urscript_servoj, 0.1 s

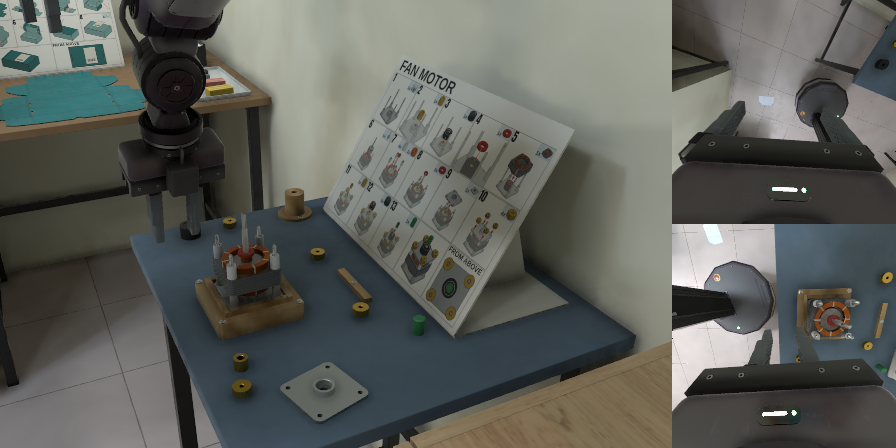R joints 104 57 -122 135 -58 -8 85, 325 -148 152, 4 20 -98, 98 -20 0, 33. L joints -9 123 4 111 -71 28 120, 401 424 309, 0 0 -100, 0 -100 0, 110. Torso joints 817. Base. Camera -24 -851 546, 58 67 -46, 76 -66 0
servoj([1.8095, 0.9884, -2.1353, 2.3602, -1.0085, -0.1439, 1.4796]) # right
rq_move(178) # right
servoj([-0.1578, 2.1533, 0.0709, 1.9423, -1.2347, 0.4909, 2.0955]) # left
rq_move(0) # left
set_torso([0.817])
set_base([0.000, 0.000, 0.0000])

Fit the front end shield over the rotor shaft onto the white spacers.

servoj([1.7738, 1.0961, -2.1591, 2.2820, -1.0402, -0.1448, 1.2579]) # right
servoj([-0.1550, 2.1562, 0.0714, 1.9398, -1.2379, 0.4957, 2.0929]) # left
set_torso([0.815])
set_base([0.000, 0.000, 0.0004])
